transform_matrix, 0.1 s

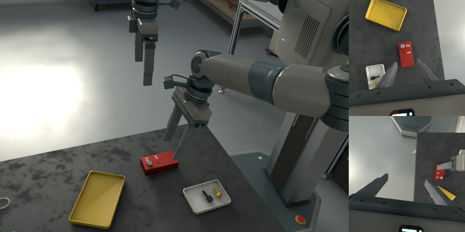R 654 19 1005, 0 0 -100, 0 100 0, 128. L 603 223 871, 26 3 -97, 13 -99 0, 66. Camera 829 829 1485, -27 -74 -62, -96 26 10
right matrix: -1.000 0.000 -0.002 0.654 0.000 1.000 -0.002 0.019 0.002 -0.002 -1.000 1.005; gripper: 0.128
left matrix: 0.958 0.125 0.260 0.603 0.121 -0.992 0.033 0.223 0.262 -0.001 -0.965 0.871; gripper: 0.066

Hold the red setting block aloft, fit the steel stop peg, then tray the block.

right matrix: -1.000 0.000 -0.001 0.654 0.000 1.000 -0.001 0.018 0.001 -0.001 -1.000 1.005
left matrix: 0.957 0.125 0.260 0.604 0.120 -0.992 0.035 0.223 0.263 -0.002 -0.965 0.851
